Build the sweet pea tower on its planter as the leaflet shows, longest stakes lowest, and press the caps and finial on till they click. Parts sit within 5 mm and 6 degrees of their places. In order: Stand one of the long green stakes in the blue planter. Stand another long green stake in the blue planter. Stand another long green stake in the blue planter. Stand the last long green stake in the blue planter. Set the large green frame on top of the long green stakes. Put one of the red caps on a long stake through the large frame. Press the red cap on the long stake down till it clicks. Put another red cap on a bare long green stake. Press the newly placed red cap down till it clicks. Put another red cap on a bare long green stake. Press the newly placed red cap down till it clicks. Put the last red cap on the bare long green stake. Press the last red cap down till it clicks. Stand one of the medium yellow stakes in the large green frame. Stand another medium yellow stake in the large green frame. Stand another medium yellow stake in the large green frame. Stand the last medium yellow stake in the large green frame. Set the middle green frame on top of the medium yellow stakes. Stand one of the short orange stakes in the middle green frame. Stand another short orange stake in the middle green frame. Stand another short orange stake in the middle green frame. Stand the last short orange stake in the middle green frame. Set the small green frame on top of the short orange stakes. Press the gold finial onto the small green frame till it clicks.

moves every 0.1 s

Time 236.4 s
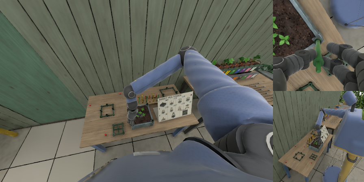C550 R495698335499600499454499411010t500485676i515524678m485512678e582571384

R499503499
R499503499
R499504498
R499504498
hold
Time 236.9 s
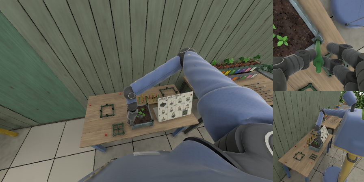C550 R495701335499600499454499411010t500485676i515524678m485512678e582573383

R500500499
hold
hold
Rt500489500m500512500
Rt500482499m500511498
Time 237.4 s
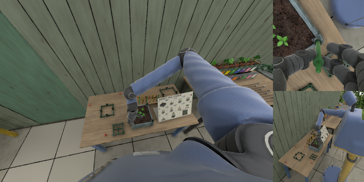C550 R495701335499600499454499411012t500484676i515524678m485513678e583573383

Rt500484498m500511498
Rt500490500m500510500
Rt500501501m500504501
Rt500504502
Rt500505501m500499501
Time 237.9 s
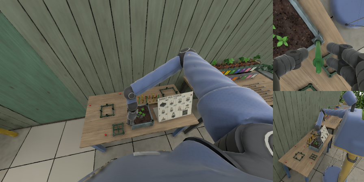C550 R495701335499600499454499411032t500471676i515524678m485526677e583573383

hold
hold
Rm500499500
hold
hold
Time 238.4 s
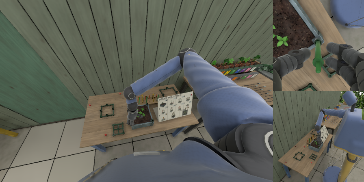C550 R495701335499600499454499411028t500474677i515524678m485525678e583573383

hold
hold
hold
hold
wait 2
R499492499
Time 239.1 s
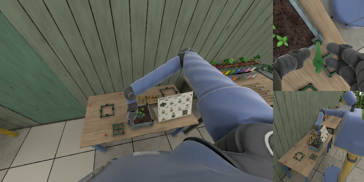C550 R495701335499600499454499411028t500474677i515524678m485525678e583573383

R499483499
R500472500
R500463504e510471503
R502462512e514466502
R504467521
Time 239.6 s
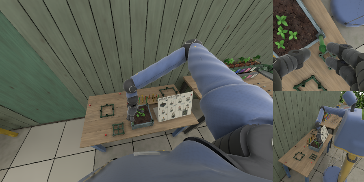C550 R496684339499600499454499411028t500474677i515524678m485525678e585561384

R506479530
R508491537
R509503540
R509510542e521500494
R509514544e517503494
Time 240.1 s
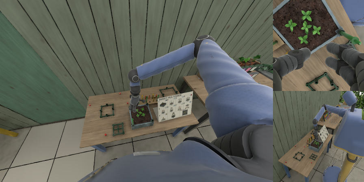C550 R501684361499600498454498411028t500474677i515524678m485525678e597555382

R510515547e514503495
R511517548
R511516548501500500500
R511514549502500499500
R511517548
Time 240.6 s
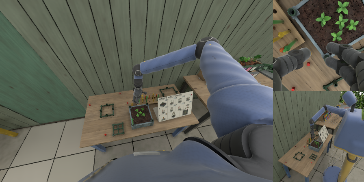C550 R507692388501600499454499411028t500474677i515524678m485525678e602557380

R510516547e501506499
R510515546e498504500
R508515538e495506501
R506516528
R503514516
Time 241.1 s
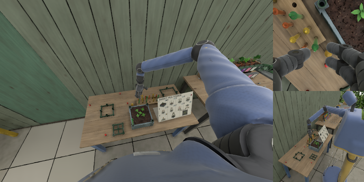C550 R512702409501600499454499411028t500474677i515524678m485525678e600561380

R501513506
R500507500
R499501498
hold
hold
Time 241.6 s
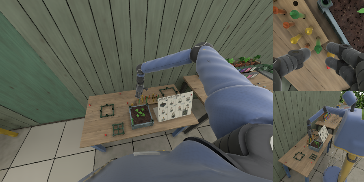C550 R513706411501600499454500411028t500474677i515524678m485525678e599563380

R499503499
R499509499501501499500
R499516499
R499522499
R499524499
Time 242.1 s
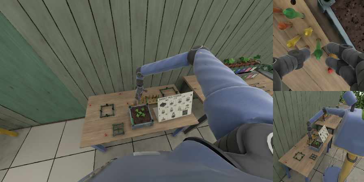C550 R513715411501600500453501412028t500474677i515524678m485525678e597568380

R499524498
R499518499e493511500
R499510499
R500503499
hold
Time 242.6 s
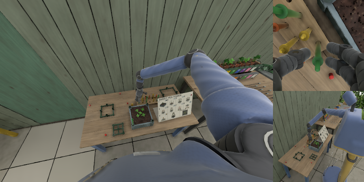C550 R513723411501600500453501412028t500474677i515524678m485525678e595573380

hold
hold
R499499499t500512500m500487501
hold
Rm500488500
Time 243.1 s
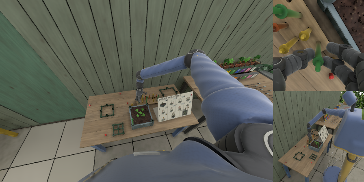C550 R512723411501600500453501412014t500483677i515524678m485515679e595573380

hold
Rt500504500m500494498
Rt500505499m500491497
Rt500507498m500489495
Rt500507497m500487494
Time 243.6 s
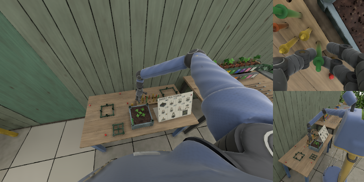C550 R512723411501600500453501412011t500485677i515524678m485513679e595573380

Rt500508496m500485493
Rt500509496m500484493
hold
hold
R499492499
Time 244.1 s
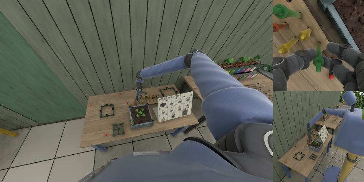C550 R512722410501600500453501412010t500485677i515524678m485512678e595573380

R500483499
R501471497
R502460493
R504453488e517474498
R508453482e521473496
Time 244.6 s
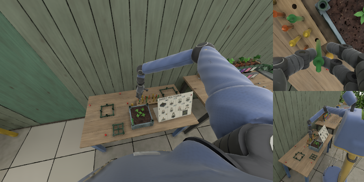C550 R514706408501600501453501412010t500485677i515524678m485512678e602563379

R511456475e523476494
R514460470e525479492
R517465465e527482490
R519471461e529486488
R521479457e529489487
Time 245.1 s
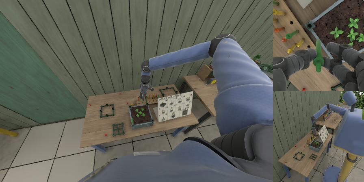C550 R523684389501600501453502412010t500485677i515524678m485512678e617551374

R522486454e528495486
R522495453e527501486
R522503453e525506486
R522508454e525508486
R522510455e523511485
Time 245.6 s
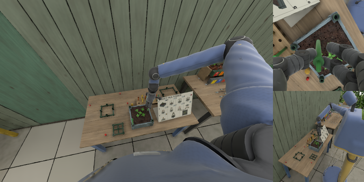C550 R536684364501600501453501412010t500485677i515524678m485512678e630551367

R522510454e524513484
R520510457e522511485
R517510464
R512509474
R506510484
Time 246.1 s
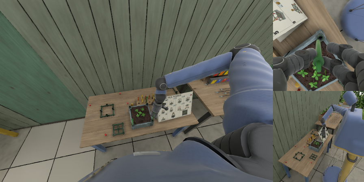C550 R545691345501600501453501412010t500485677i515524678m485512678e640558361

R502511492
R500506496
R500501498
hold
hold
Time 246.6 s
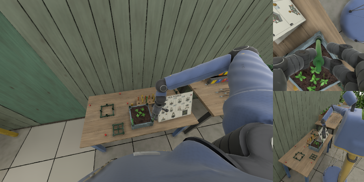C550 R546693344501600500453501412010t500485677i515524678m485512678e640560360

hold
R498500500
R498501500500499501500
R498501499499499501500
R499501499
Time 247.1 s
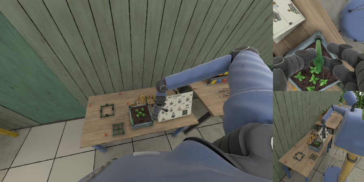C550 R545694344500600499454499411010t500485677i515524678m485512678e641561360

R498502499
R498503499
R499504499
R500504498
R499504498
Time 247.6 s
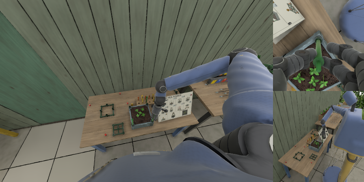C550 R545697344500600499454499411010t500485677i515524678m485512678e640562360

R499504499
R499503499
R499503499
R499504499e503500499
R500504499
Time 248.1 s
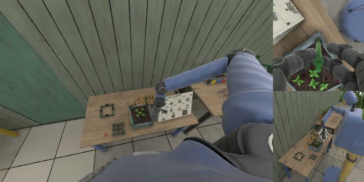C550 R545700344500600499454499411010t500485677i515524678m485512678e640564360

R499503499
R499503498
hold
R499499499
hold
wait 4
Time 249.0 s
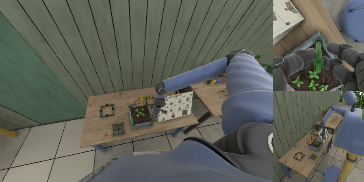C550 R545701345500600499454499411010t500486677i515524678m485512678e639564360

hold
Rt500482499m500512499
Rt500486497m500511498
Rt500487496m500511498
Rt500494500m500510501
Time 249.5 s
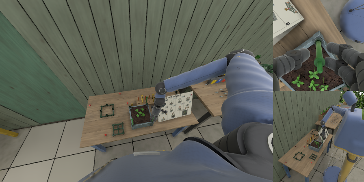C550 R545701344500600499454499411029t500471673i515524678m485522676e639565360

Rt500500502m500505502
Rt500503503m500502502
Rm500499501
hold
hold
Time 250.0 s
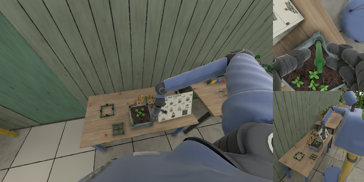C550 R545701344500600499454499411029t500473676i515524678m485525678e639565360

hold
hold
R499492499
R499484499
R499475499
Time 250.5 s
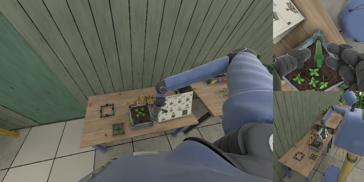C550 R545697344500600499454499411028t500474677i515524678m485525678e640563360

R499468499
R499469503
R498475510e505482498
R496484519e502486500
R495493528e498493501
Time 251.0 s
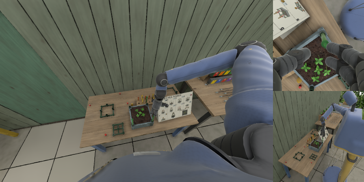C550 R544684351500600499454499411028t500474677i515524678m485525678e641554360

R494502537e496497503
R494507544e493501504
R493511547e491504506
R493514547501501500500e488504508
R493514547
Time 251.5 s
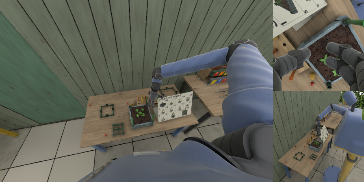C550 R541691377501600499453499412028t500474677i515524678m485525678e636554363

R493513547
R492514547
R493514546e481507511
R493513546e479504512
R493512545502500500500
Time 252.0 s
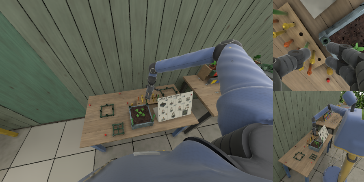C550 R538698403501600499453499412028t500474677i515524678m485525678e625556370

R494512536
R496512526
R498511515
R498510505
R499506500
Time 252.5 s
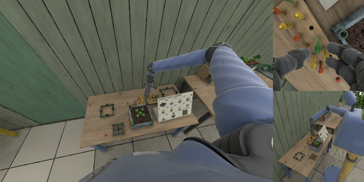C550 R536705414501600500453500412028t500474677i515524678m485525678e618561373

hold
hold
R499503499
R499509499500500499500
R499516499
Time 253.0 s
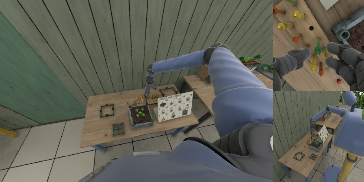C550 R536709414501600500453500412028t500474677i515524678m485525678e617563373

R499522499501499499500
R499526499e490516502
R499524499e490515502
R499518498e495513500
R499510499e497509500
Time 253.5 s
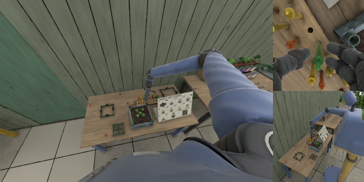C550 R536721414502600500454501411028t500474677i515524678m485525678e613570374

R499503499
hold
hold
Rt500511500m500490500
Rt500512500m500486500
hold
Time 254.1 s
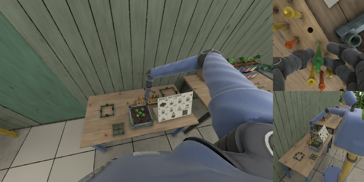C550 R536722414502600501454501411014t500483677i515524678m485515679e612571374

hold
Rt500504500m500495499
Rt500505500m500492498
Rt500507499m500489496
Rt500508498m500487495
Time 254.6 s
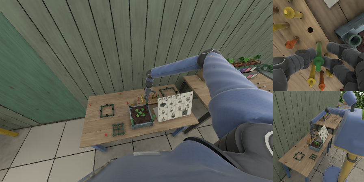C550 R536722414502600501454501411011t500485678i515524678m485513679e612571374

Rt500508496m500485493
Rt500508495m500483492
hold
hold
R500492499
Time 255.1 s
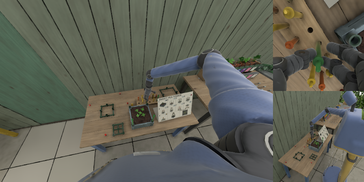C550 R536722414502600501454501411011t500485676i515524678m485512678e612571374

R500483499
R499469499
R499457498
R497449498e509473499
R494448496e506470500
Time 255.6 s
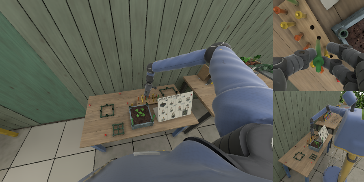C550 R535702414501600501454502411011t500485676i515524678m485512678e617561373

R485450491
R476456486
R465469480499501500500
R457481475e475496511
R453492473e468500514
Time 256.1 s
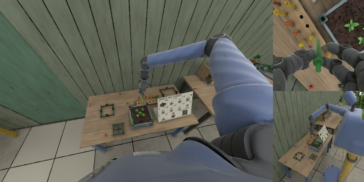C550 R518685404501600501453501412011t500485676i515524678m485512678e612552376

R452498473e466504513
R454501472e465509512
R454498474e464507511
R458503474e467510509
R461502478499500501500e468507508
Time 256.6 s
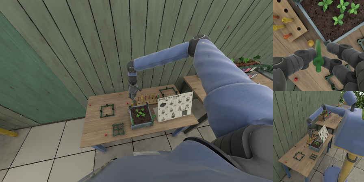C550 R494686390501600500453501412011t500485676i515524678m485512678e592555383

R469506482e474510505
R477512485e481515503
R486513492e486511502
R495515495e495514500
R498506499e501508499
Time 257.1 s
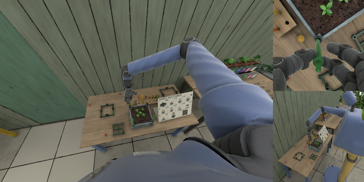C550 R486692386501600500453500412011t500485676i515524678m485512678e582559385

hold
hold
R499498498
hold
R499500499
R498501499
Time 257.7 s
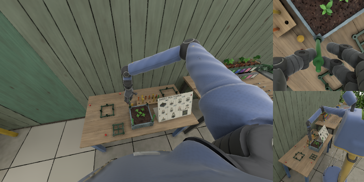C550 R486693386501600500453500412011t500485676i515524678m485512678e582561385

R498502498500500501500
R499502498
R500502499
R499503499
R498504499
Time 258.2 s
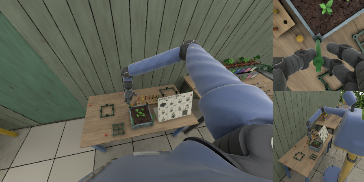C550 R485696385500600499453499412011t500485676i515524678m485512678e582562384

R499503499
R499503499
R499504499
R499504498
R500504498
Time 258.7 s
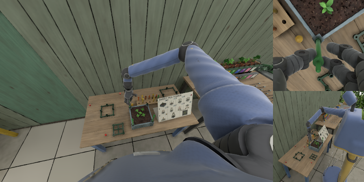C550 R485698385500600499453499412011t500485676i515524678m485512678e582564384

R500504499
R499504499
R499503499
R500503499
hold
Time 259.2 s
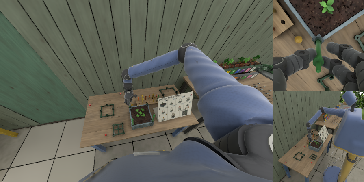C550 R485701385500600499453499412011t500485676i515524678m485512678e581566384

hold
hold
Rt500489500m500512500
Rt500482499m500511498
Rt500484498
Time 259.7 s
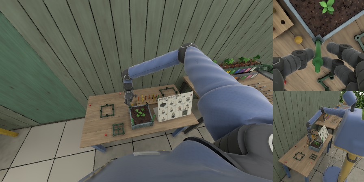C550 R485701385500600499453499412022t500477676i515524678m485518677e582566384

Rt500491500m500511500
Rt500501501m500505501
Rt500505502m500502502
R499499499m500499501
hold
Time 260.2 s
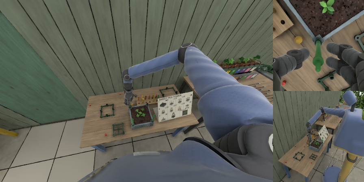C550 R485701385500600500453499412030t500472677i515524678m485526678e581566384

hold
Rt500501500
hold
hold
hold
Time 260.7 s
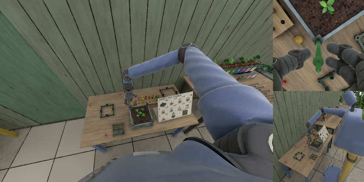C550 R485701385500600500453499412028t500474677i515524678m485525678e581566384

R499492498
R500482498
R501470500e506481501
R504462501e508474501
R512460504
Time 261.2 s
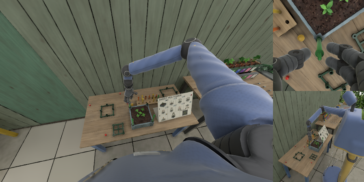C550 R486689386500600500453500412028t500474677i515524678m485525678e584557384

R522465507
R532478511
R539492514499500499500
R541502515e533499490
R542508516e533501489
